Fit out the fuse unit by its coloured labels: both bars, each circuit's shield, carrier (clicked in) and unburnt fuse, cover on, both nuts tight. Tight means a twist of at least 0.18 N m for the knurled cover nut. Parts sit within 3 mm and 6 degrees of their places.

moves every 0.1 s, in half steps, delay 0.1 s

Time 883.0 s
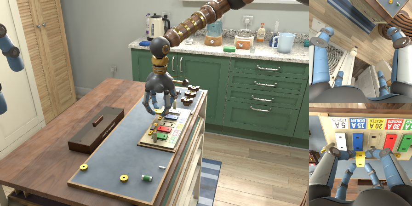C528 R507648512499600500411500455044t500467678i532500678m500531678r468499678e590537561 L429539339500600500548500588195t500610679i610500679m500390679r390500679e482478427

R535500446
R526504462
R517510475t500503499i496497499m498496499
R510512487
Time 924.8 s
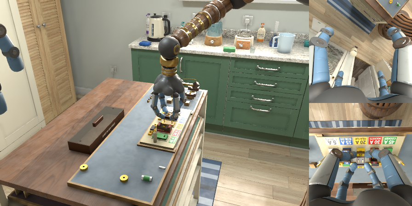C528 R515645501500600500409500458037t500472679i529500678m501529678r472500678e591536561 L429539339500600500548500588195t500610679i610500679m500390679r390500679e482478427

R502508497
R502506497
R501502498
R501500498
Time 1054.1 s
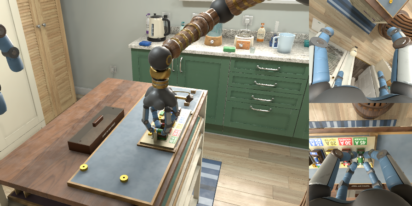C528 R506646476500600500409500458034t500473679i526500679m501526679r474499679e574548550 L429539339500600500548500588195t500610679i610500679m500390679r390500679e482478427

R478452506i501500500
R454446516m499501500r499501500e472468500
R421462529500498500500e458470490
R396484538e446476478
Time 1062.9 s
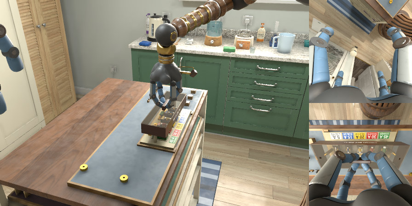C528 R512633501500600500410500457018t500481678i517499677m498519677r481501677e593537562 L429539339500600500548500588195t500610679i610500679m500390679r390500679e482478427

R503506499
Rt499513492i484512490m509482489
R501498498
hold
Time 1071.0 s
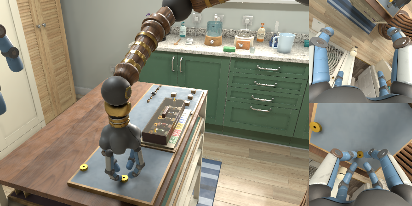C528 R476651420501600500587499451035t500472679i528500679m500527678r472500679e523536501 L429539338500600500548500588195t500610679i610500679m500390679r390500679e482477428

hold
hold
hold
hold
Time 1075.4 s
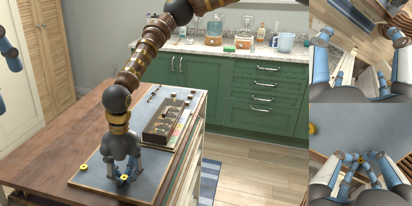C528 R475657421500600500588500452022t500480678i521500678m500521678r480500679e525540501 L429539338500600500548500588195t500610679i610500679m500390679r390500679e482477427

R506462506500486500500
R509438512500472500500e493454521
R520422534500458500500e499438543
R534420561500446500500t500504498i493499496r509501495e515436571
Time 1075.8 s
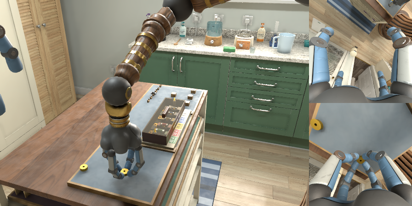C528 R476650422500600500593500462022t500480678i521500678m500521678r480500679e524535504 L429539338500600500548500588195t500610679i610500679m500390679r390500679e482477427

R550436586500440500500e532440589
R559458602500440500500e544444594
R561480611501440498500e551454589
R560492610501440498500e557460585
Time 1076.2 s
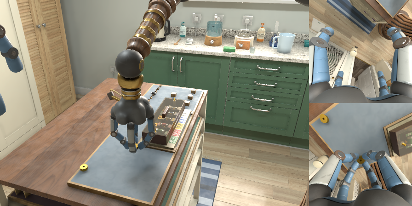C528 R487636442499600500600501510022t500480678i521500678m500521678r480500678e533518527 L429539338500600500548500588195t500610679i610500679m500390679r390500679e482477427

R555498598501444498500e554466572
R548500582501454498500e546472556
R538498563501466498500e536474541
R527498545501476498500
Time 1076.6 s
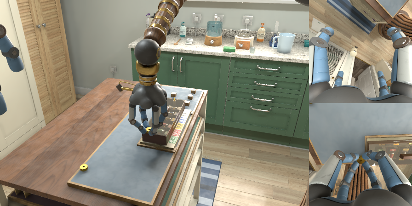C528 R497636460499600500590501544022t500480678i521500678m500521678r480500678e542512538 L429539339500600500548500588195t500610679i610500679m500390679r390500679e482478427

R519500531501482498500
R512504519501488498500
R507504511501494498500
R504502505500496500500
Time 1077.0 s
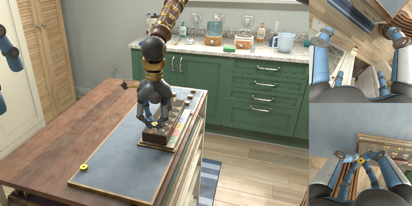C528 R501636468500600500582500557022t500480678i521500678m500521678r480500678e547509543 L429539338500600500548500588195t500610679i610500679m500390679r390500679e482477427

R503500502
hold
hold
hold
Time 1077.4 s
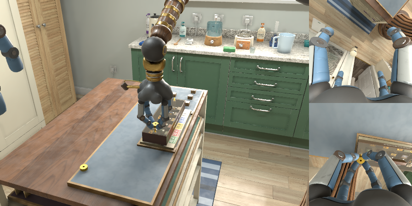C528 R501636469500600500581500558022t500480678i521500678m500521678r480500678e547509543 L429539338500600500548500588195t500610679i610500679m500390679r390500679e482477427

hold
hold
hold
R503500499
R501500498
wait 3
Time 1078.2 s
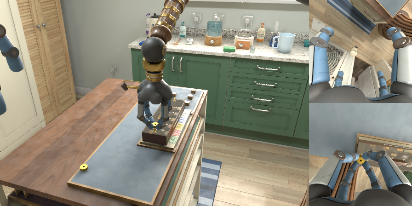C528 R501637469500600500581500558022t500480678i521500678m500521678r480500678e547510543 L429539338500600500548500588195t500610679i610500679m500390679r390500679e482477427

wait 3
R501502498i493499497m500492496r508501496
R500506500
R500508500
R500510500
R503512499
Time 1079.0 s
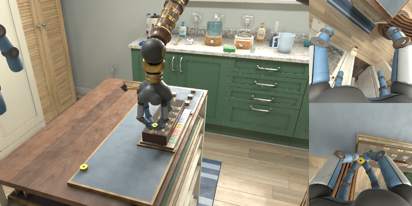C528 R501638469500600500581500558022t500480678i521500678m500521678r480500678e547511543 L429539338500600500548500588195t500610679i610500679m500390679r390500679e482477427

R503510499
hold
hold
hold
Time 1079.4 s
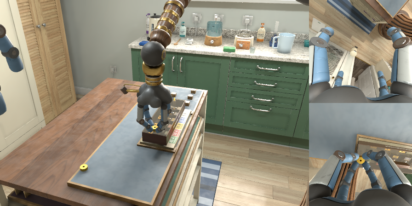C528 R500640469500600500581500558022t500480678i521500678m500521678r480500678e547512542 L429539338500600500548500588195t500610679i610500679m500390679r390500679e482477427

hold
hold
hold
R503500499
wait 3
R503500499500542500500
R503500499500582500500e516532509
R502500501500596500500
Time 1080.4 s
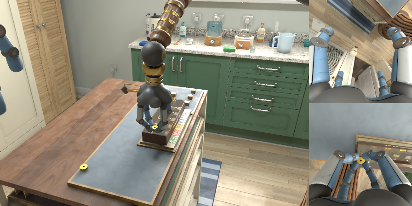C528 R501640469500600500592500540022t500480678i521500678m500521678r480500678e549516544 L429539338500600500548500588195t500610679i610500679m500390679r390500679e482477427

R502498501500598500500
R503498499502600501500
R503498499502602501500e522546506
R503498499500602500500
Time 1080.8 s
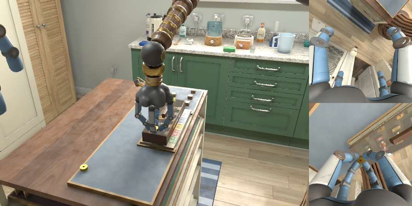C528 R500640469500600500597500476022t500480678i521499678m500521678r480501678e553523546 L429539338500600500548500588195t500610679i610500679m500390679r390500679e482477427

R503498499500602500500e525546505
R503498499500602500500
R503498499502602501500
R503498499502602501500e525552496
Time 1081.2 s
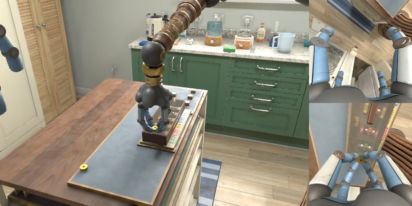C528 R500640469500600500544500410022t500480678i521499678m500521678r480501678e560536547 L429539339500600500548500588195t500610679i610500679m500390679r390500679e482477427

R504498498500604500500
R504498498500604500500i492501496m499492496r508500496e527554492
R504498498500602500500
R502498497500602500500
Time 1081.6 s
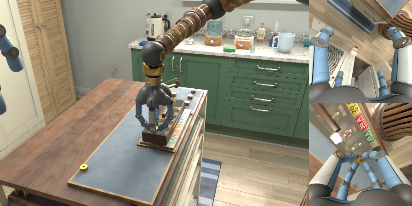C528 R500641469500600500477500403022t500479678i521499678m500521678r480500678e566545546 L429539339500600500548500588195t500610679i610500679m500390679r390500679e482477427

R502498497502602501500e528558484
R502498497502602501500
R502498497500602500500e530560476
R501498498500604500500
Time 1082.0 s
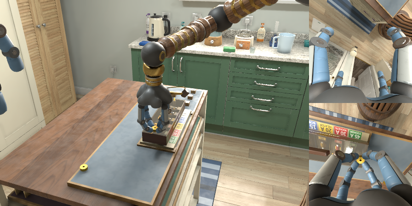C528 R501641469500600500416500446022t500479678i521499678m500521678r480500678e573558543 L429539339500600500548500588195t500610679i610500679m500390679r390500679e482478427

R501498498502604501500e529560468
R502498497502602501500
R502500497502602501500e530560459
R501500498501602503500
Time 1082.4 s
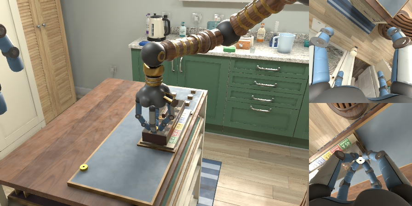C528 R501641469501600500402501521022t500479678i521499678m499521678r480500678e580572536 L429539339500600500548500588195t500610679i610500679m500390679r390500679e482477427

R501498498501602503500e528560451
R501498498500602500500
R501498498500602500500e523556439
R501498498502604501500
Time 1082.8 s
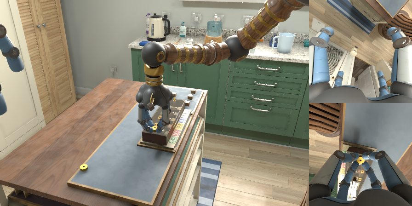C528 R501641469500600500445501583022t500479678i521499678m499521678r480500678e587585525 L429539338500600500548500588195t500610679i610500679m500390679r390500679e482478427

R501500498502600501500e519548435
R501500498502568501500
R501498498502526501500
R501498498502504501500
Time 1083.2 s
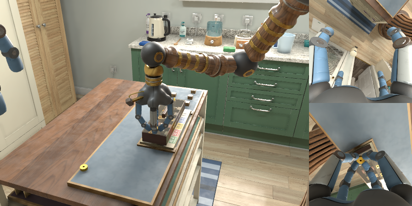C528 R501641469500600499509501600022t500480678i521500678m499521678r480500678e592595513 L429539338500600500548500588195t500610679i610500679m500390679r390500679e482478427

hold
Ri494500497m501494497r507501496
R501498498500498500500t500502499i498500499m500497499r503500499e493490512
R501498498500496500500t500499500i501500500m500501500r499500500e491484520
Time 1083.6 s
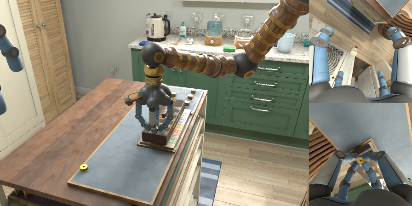C528 R501641469500600500511500599022t500480678i521500678m499521678r480500678e592596512 L429539339500600500548500588195t500610679i610500679m500390679r390500679e482478427

R503500499500484500500m500501500r499500500e489482524
R503500499500470500500t500498500i502500500m500501500r498500500
R503498499500446500500t500497500i502500500m500502500r498500500
R502498501500422500500t500497500i503500500m500503500r497500500e477456553
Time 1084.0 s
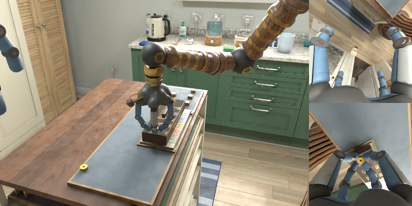C528 R501641469500600500494500600025t500478678i522500678m499523678r478500679e589591519 L429539338500600500548500588195t500610679i610500679m500390679r390500679e482478427

R502498501497404501500t500497500r497500500
R502498501498396499500i502500500m501502500r497500500e467436562
R503498499498392499500t500498500i502500500
R503498499498392499500e461432552
